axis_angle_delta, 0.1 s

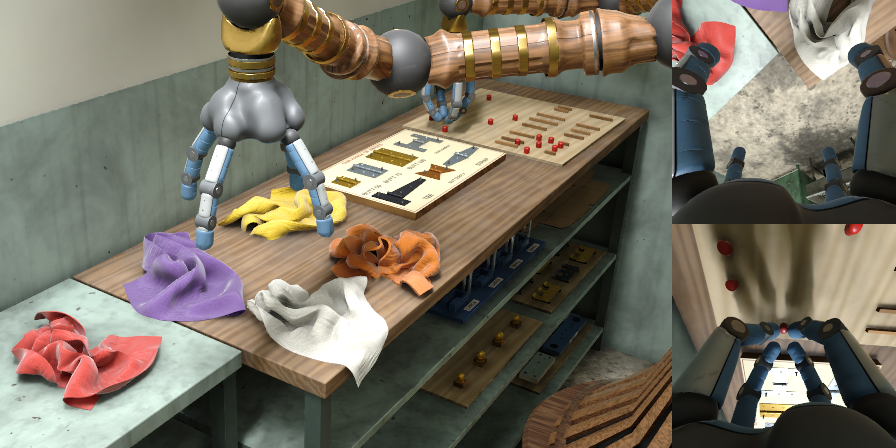R 686 -305 55, 0 0 -100, -69 72 0, 22, tips 0 -21 179, 20 0 179, 0 21 179, -20 0 179. L 519 799 259, 0 0 -100, 0 -100 0, 195, tips 0 110 179, 110 0 179, 0 -110 179, -110 0 179. Base. Camera -95 1694 746, 43 -79 -43, -87 -49 2

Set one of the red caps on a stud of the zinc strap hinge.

right position: 0.0 -0.1 -1.6; rotation: -0.06 0.11 -0.99 0.5; gripper: 2.2; thumb: 0.0 0.0 0.0; index: 0.0 0.0 0.0; middle: 0.0 0.0 0.0; ring: 0.0 0.0 0.0
left position: 0.0 0.0 0.0; rotation: 0.49 -0.87 -0.05 0.1
base: 0.0 0.0 0.0
